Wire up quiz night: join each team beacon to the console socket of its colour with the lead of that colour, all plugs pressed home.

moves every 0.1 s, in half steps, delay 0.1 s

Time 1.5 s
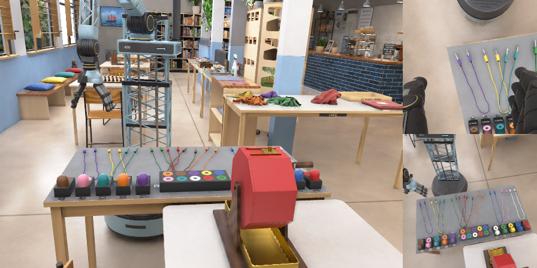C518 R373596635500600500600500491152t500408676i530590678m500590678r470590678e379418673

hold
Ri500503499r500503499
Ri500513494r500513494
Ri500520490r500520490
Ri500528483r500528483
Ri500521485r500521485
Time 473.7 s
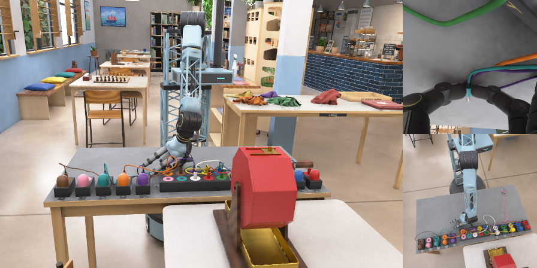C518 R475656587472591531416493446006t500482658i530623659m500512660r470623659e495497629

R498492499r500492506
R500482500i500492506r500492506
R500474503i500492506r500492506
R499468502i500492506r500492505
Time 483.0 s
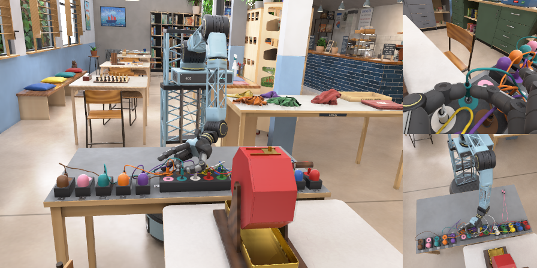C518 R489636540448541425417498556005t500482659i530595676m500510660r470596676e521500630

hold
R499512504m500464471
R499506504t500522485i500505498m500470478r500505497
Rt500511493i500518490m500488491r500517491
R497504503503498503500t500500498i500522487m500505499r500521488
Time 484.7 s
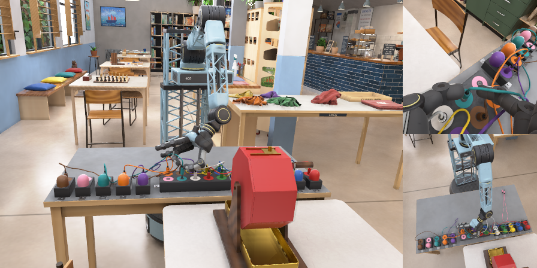C518 R488633539444563446423484562018t500479658i530625657m500520661r470624658e516489633

R501508498t500504500m500495500
R500510500t500504500m500494500
R498508499t500504500m500495500
Rt500504500m500495500
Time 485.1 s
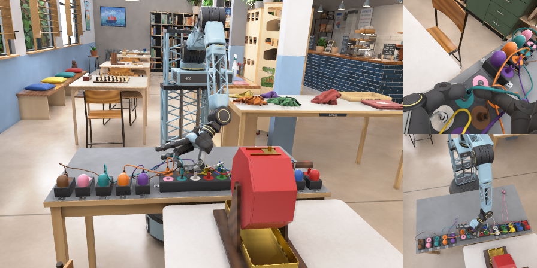C518 R488635539444563446423484562010t500482658i530625657m500515660r470622660e516490632

R500504500t500499499m500499499
R499510502t500508495i500497503m500484491r500501499
R499518502t500517488i500494505m500472480r500498502
R497524500501500498500t500524484i500493506m500465472r500494505
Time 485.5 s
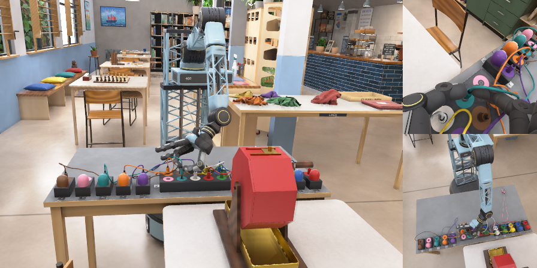C518 R488636539444563446423484562005t500483658i530624658m500512659r470621660e516492632

R499530502i500492506r500492506
R499528502i500492506m500466473r500492506
R500534506i500492506r500493505
R500538506i500492505r500493505
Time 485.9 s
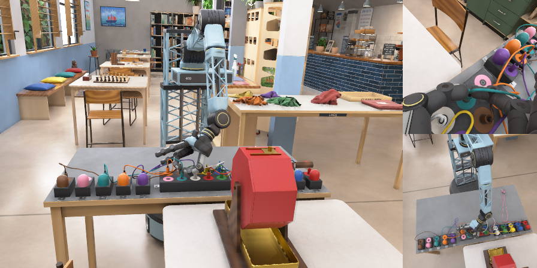C518 R487638538444563446423485562001t500486656i530614666m500510658r470612667e516495631

Ri500492505r500494504
Ri500492505r500497502
Ri500492505
hold
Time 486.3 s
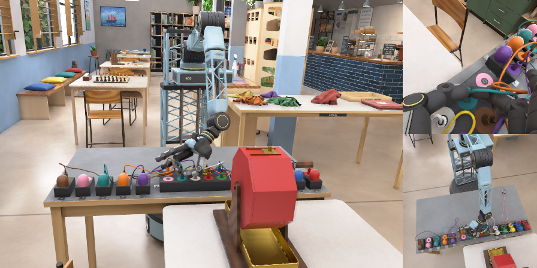C518 R487640538445564446423485562001t500486656i530604672m500510658r470607671e516496630

R501516508t500521487i500497501m500467476r500499500
R501508508t500513497i500505497m500478491r500504497e511502502
R502500507t500487514i500514491m500507511r500510492
R500496506t500470518i500516490m500534519r500513490
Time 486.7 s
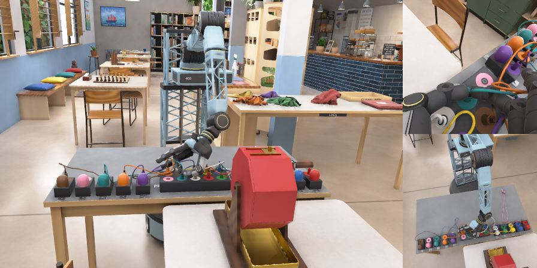C518 R487640538445564446423485562001t500486657i530601674m500510659r470607670e516495631

R499494504t500463516i500516489m500539516r500514489
R508474509t500466508i500513489m500532509
R524450524502498501500t500481503m500516502
R540432540507496501500t500495500i500505496m500508500
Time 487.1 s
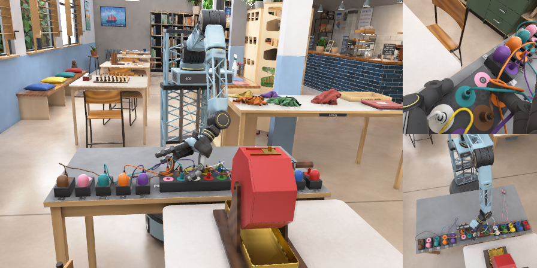C518 R489636540445564446423484561075t500449676i530621660m500547678r470623658e518490633

R551426551513494500500t500503500m500504500
R560424562517490499500m500502500
R563430568518486497500m500499500
R555452565515482495500m500496500
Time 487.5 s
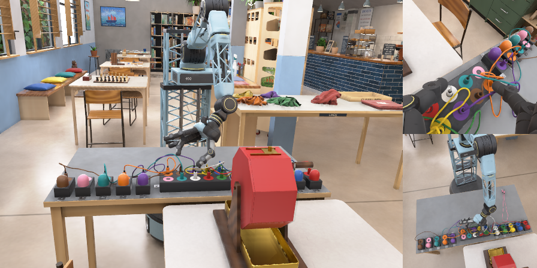C518 R500622551448568449419480555081t500448676i530625657m500552678r470624657e519472642

R545476558508480491500
R533496547503480490500m500497500
R529502540502482489500
R531508547502480486500t500501500
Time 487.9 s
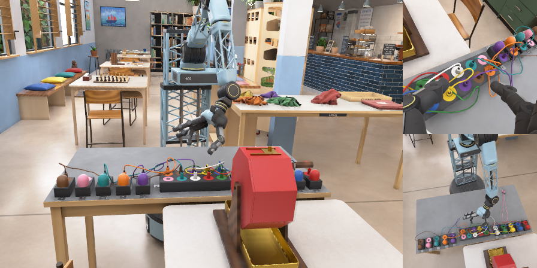C518 R509617561459573446411482542076t500449676i530625657m500549678r470624657e518462648

R537508555503478481500m500499500
R532508554506482481500
R529506543506486484500
R533508547510486482500
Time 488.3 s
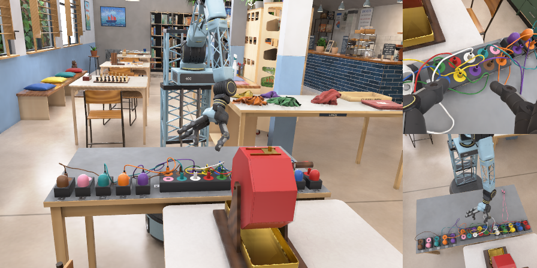C518 R516619571475578443405492530075t500450676i530625657m500548678r470624657e512457650

R540510558514486480500
R538508557513488482500
R532506549513490485500
R535508548516490487500
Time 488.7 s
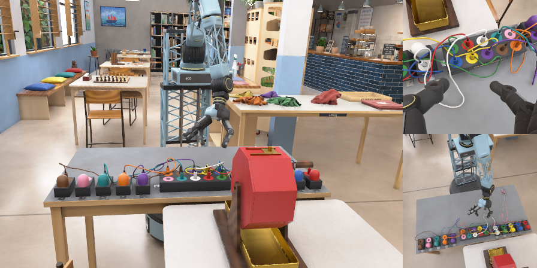C518 R524620582490584447402502521075t500450676i530625657m500548678r470624657e505454652

R540508555519490487500
R541508556518492489500
R536508550518492492500
R536508550519492493500
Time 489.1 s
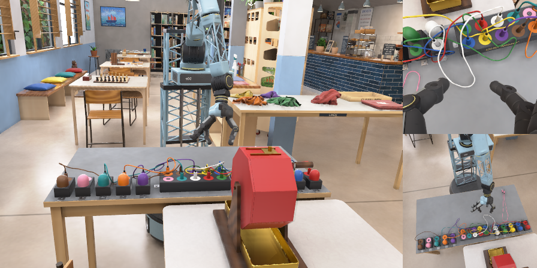C518 R531622592499590456402507516075t500450676i530625657m500548678r470624657e504452653

R539508552519492493500
R539508552519492493500
R538508551519492493500
R536508550520492496500
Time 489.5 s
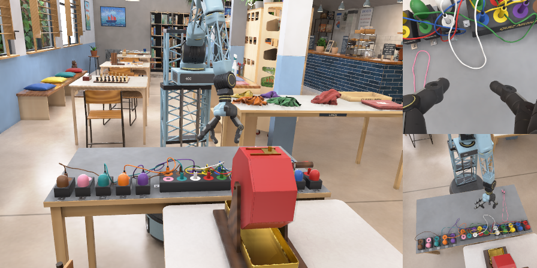C518 R540624603507595469401511511075t500450676i530625657m500548678r470624657e513450657

R538508551518492497500
R539508552517490499500
R540510555517490499500
R537508553517490499500e580504529
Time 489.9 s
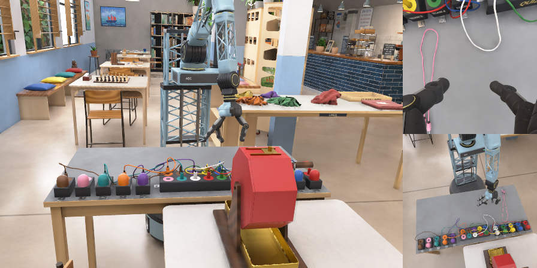C518 R548625613511597480401512508075t500450676i530625657m500548678r470624657e526449661

R533508547514490499500e566506525
R535510551514490502500e570508529
R543512558516488503500
R544508556516488503500
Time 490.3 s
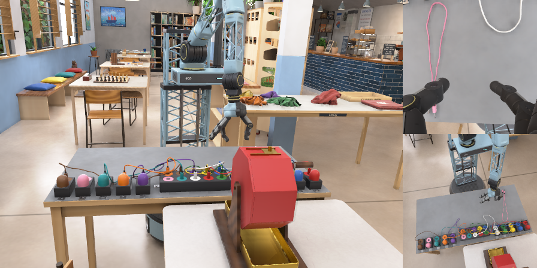C518 R556628625512599492401512501075t500450676i530625657m500548678r470624657e545450668

R535506546513490503500
R536508547515488505500
R545512558515484507500
R547510556513484509500
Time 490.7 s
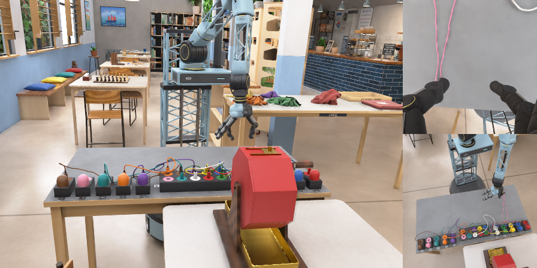C518 R565629635510599504401510494075t500450676i530625657m500548678r470624657e558453675

R536506547509486508500
R536508550508482512500e551512539
R547512562508476518500e556516543
R557518572506472521500e563522549
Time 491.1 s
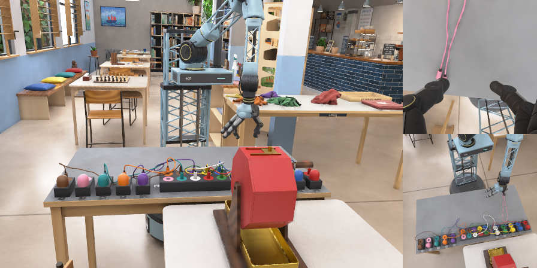C518 R573631646501599511402503482075t500450676i530625657m500548678r470624657e570456683

R552522571503472521500e565524550
R532518549503480515500e544520535
R514508520e520510514
R502500501
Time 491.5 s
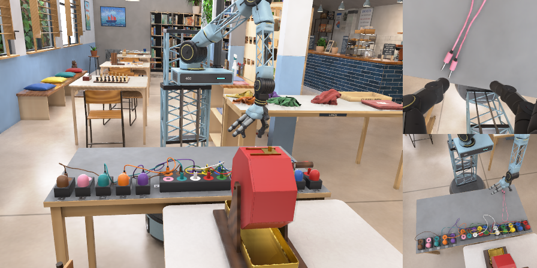C518 R582635658487598513406492466075t500450676i530625657m500548679r470624657e579459690

hold
hold
hold
R501518514500498500500
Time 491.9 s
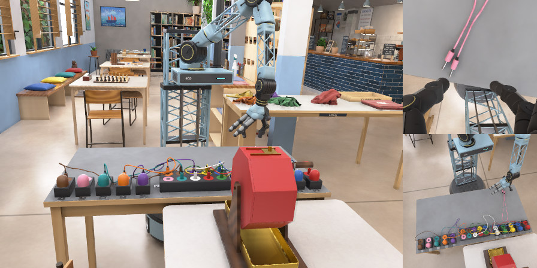C518 R582635658487598513406492466075t500450676i530625657m500548679r470624657e579459690

R503536527500496503500
R503532524
hold
hold
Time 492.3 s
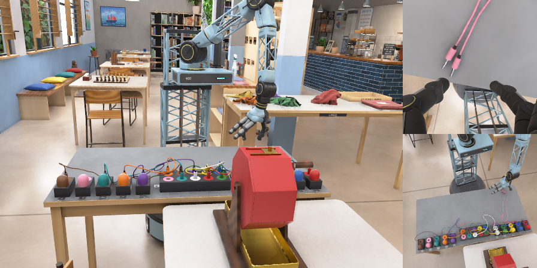C518 R583640662485598513407491465075t500450676i530625657m500548679r470624657e582463691

hold
hold
hold
R503514508
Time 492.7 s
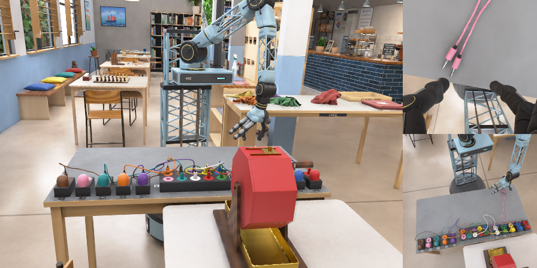C518 R582640662486598513407491465075t500450676i530625657m500548679r470624657e582463690

R508528515
R507536514
R503534505
R499538502
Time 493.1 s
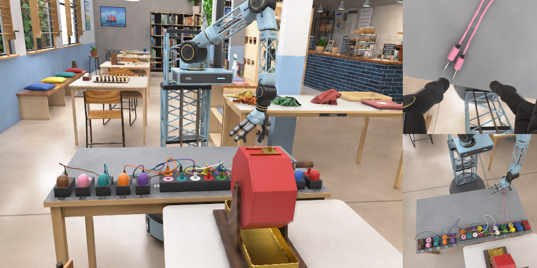C518 R584644664485598513407491465075t500450676i530625657m500548679r470624657e585466690

R497542500
R496530499
R489512498
R477504490
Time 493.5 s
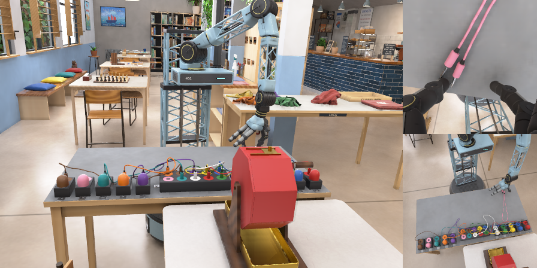C518 R583651664486598513407491465075t500450676i530625657m500548679r470624657e586472685

R470502482
R468502473t500502500
R469502471
R472502474
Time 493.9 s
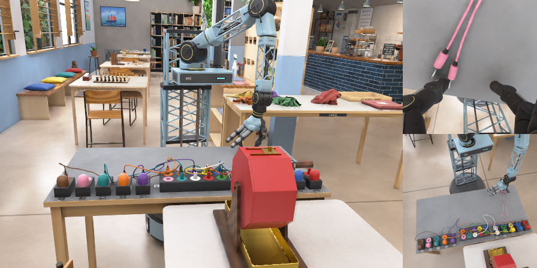C518 R578652660487598513407492465076t500449676i530625657m500548678r470624657e582472680

R474502478t500503500
R475502483t500503499
R471502488
R468502491t500503500
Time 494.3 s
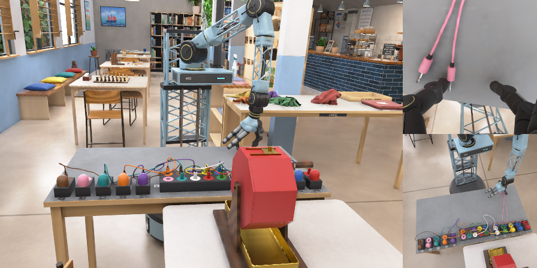C518 R573652657487598513407492465076t500449676i530625657m500548679r470624657e579472677

R467500493t500503500
R478500495
hold
hold
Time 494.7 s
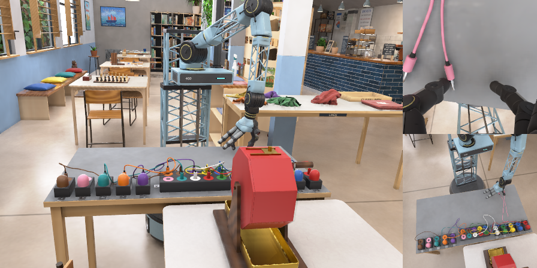C518 R568652655486598513407492465074t500451676i530625657m500548679r470624657e577472674

Rt500501500
hold
R500492500t500503496m500497498
R500472500t500506490m500494492
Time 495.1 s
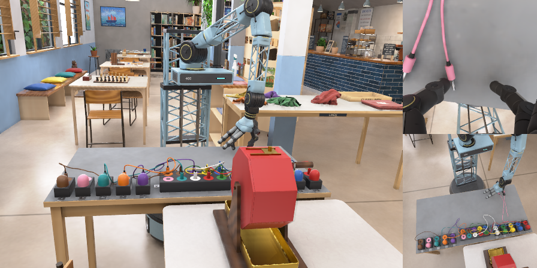C518 R568652655486598513407491465073t500452675i530625657m500548678r470624657e577472675

R511462496501496498500t500509486m500491487
R530478489502492494500t500510486m500491485
R547502482505490491500t500509490m500491489
R548516481505490491500t500506495m500490495
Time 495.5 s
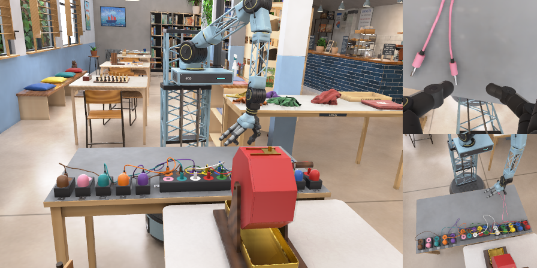C518 R572647654488598513408494461049t500463661i530625657m500536663r470624657e575468676

R536514486502492494500t500503498m500491498
R520508496501496496500t500502500m500494499
Rt500503501m500496499
Rt500494504
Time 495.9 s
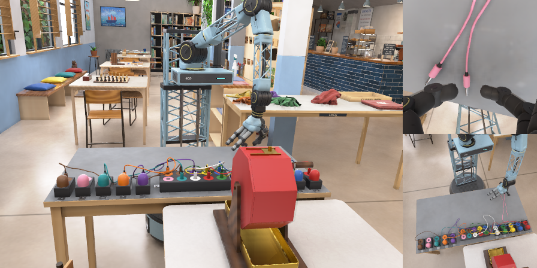C518 R578649652491598515410498457035t500468656i530625657m500527660r470624657e575470674

Rt500504499i500497503m500489496r500496503
Rt500503500i500499500m500500501r500501499
Rt500506498m500497499r500501500
Rt500503500i500502498m500505502r500503498
